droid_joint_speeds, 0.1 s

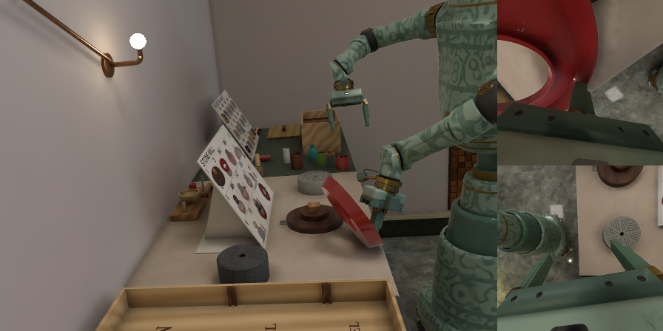R joints 76 60 -90 114 108 -68 -20, 407 -196 211, 1 42 -91, 100 -3 0, 110. L joints 60 40 -98 87 53 -67 18, 494 263 23, 37 14 -92, -87 -30 -39, 0. Torso joints 366. Base. Camera 874 1384 603, -6 -95 -30, -99 10 -10

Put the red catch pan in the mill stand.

[0.00, 0.00, 0.00, 0.01, 0.00, 0.00, 0.00, 0.00, 0.06, 0.08, 0.02, 0.14, 0.08, -0.10, 0.01, 1.00, 0.000, 0.000, 0.000, 0.00]
